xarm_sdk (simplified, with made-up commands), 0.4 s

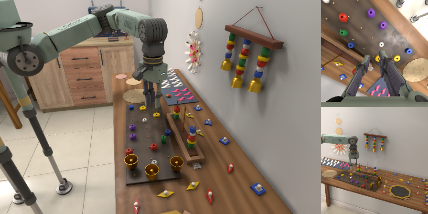R 668 -146 103, 1 0 -100, -61 79 0, 25. Base. Camera 564 -737 468, 18 82 -54, 98 -21 1
arm.set_servo_cartesian([667.6, -145.9, 103.2, -179.8, 0.4, -142.4])
arm.set_gripper_position(177)
base.move(0.0, 0.0, 0.0)

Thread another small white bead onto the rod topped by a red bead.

arm.set_servo_cartesian([635.1, -140.5, 66.8, -179.7, -0.1, -128.4])
base.move(-0.1, -0.2, 0.0)
